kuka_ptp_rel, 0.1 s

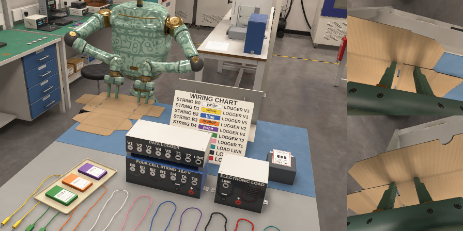R joints 84 19 -116 115 73 -87 135, 375 -51 17, 29 1 -96, -1 100 1, 40. L joints 59 42 -90 124 66 -99 116, 378 148 17, 30 -1 -95, 0 100 -1, 39. Torso joints 350. Base. Camera 2103 803 893, -86 -23 -46, -28 96 5

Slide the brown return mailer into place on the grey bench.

R: PTP_REL {A1 -0.06, A2 0.74, A3 -0.32, A4 1.07, A5 -0.51, A6 -0.28, A7 0.53}
R: GRIP(41.0)
L: PTP_REL {A1 -0.20, A2 -0.60, A3 -0.22, A4 0.34, A5 0.01, A6 -0.88, A7 1.11}
L: GRIP(39.7)
